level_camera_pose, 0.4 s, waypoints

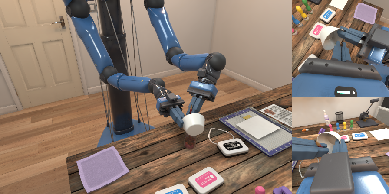R 113 428 563, 36 20 -91, -92 -6 -38, 5. L 152 420 600, -47 68 -56, -70 10 71, 6. Camera 558, -2 49 87, 100 4 0
R528607391536520409408494462005 L538605400453568444430510571006

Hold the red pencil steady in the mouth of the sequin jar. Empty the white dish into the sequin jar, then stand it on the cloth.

R529607387536547420408504461000 L538605400453568444430510571000
